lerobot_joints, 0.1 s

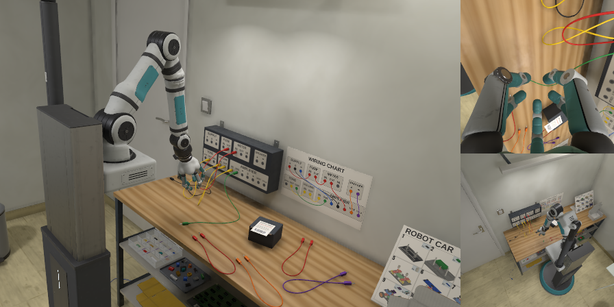R joints -11 34 135 16 -13 53, 497 72 951, 39 2 -92, 49 -85 19, 44, tips 0 -31 146, 28 -9 145, 17 24 145, -17 24 145, -28 -9 146. Torso joints 837. Base. Camera -544 -1134 1688, 68 65 -34, 71 -70 9
{"j1.pos": -11.1, "j2.pos": 34.5, "j3.pos": 134.9, "j4.pos": 15.9, "j5.pos": -12.6, "j6.pos": 53.2, "grip.pos": 28, "thumb_x.pos": 0.0, "thumb_y.pos": -31.3, "thumb_z.pos": 146.1, "index_x.pos": 27.8, "index_y.pos": -9.0, "index_z.pos": 145.5, "middle_x.pos": 16.8, "middle_y.pos": 23.6, "middle_z.pos": 145.5, "ring_x.pos": -17.3, "ring_y.pos": 23.7, "ring_z.pos": 145.4, "little_x.pos": -27.8, "little_y.pos": -9.1, "little_z.pos": 145.6, "t1.pos": 837.2, "forward.pos": 0.0, "left.pos": 0.0, "turn_left.pos": 0.0}

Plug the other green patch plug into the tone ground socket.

{"j1.pos": -8.5, "j2.pos": 35.4, "j3.pos": 130.4, "j4.pos": 10.1, "j5.pos": -1.7, "j6.pos": 43.6, "grip.pos": 12, "thumb_x.pos": 0.0, "thumb_y.pos": -15.3, "thumb_z.pos": 139.1, "index_x.pos": 6.8, "index_y.pos": -2.0, "index_z.pos": 135.5, "middle_x.pos": 3.8, "middle_y.pos": 5.6, "middle_z.pos": 135.5, "ring_x.pos": -4.3, "ring_y.pos": 5.7, "ring_z.pos": 135.4, "little_x.pos": -5.8, "little_y.pos": -2.1, "little_z.pos": 135.6, "t1.pos": 837.2, "forward.pos": -0.2, "left.pos": -0.1, "turn_left.pos": 0.0}
